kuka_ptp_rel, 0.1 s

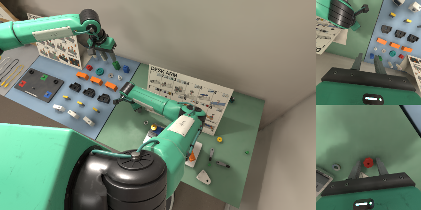R joints 39 18 -79 79 -137 76 -61, 497 -45 16, 0 0 -100, 83 56 0, 47. L joints 85 21 -97 86 -95 81 -125, 622 48 321, 0 0 -100, 19 98 0, 37. Torso joints 870. Base. Camera 89 -326 968, 41 15 -90, 11 -99 -11

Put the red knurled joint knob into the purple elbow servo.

R: PTP_REL {A1 0.08, A2 -0.03, A3 -0.12, A4 -0.04, A5 0.15, A6 0.00, A7 -0.46}
R: GRIP(6.7)
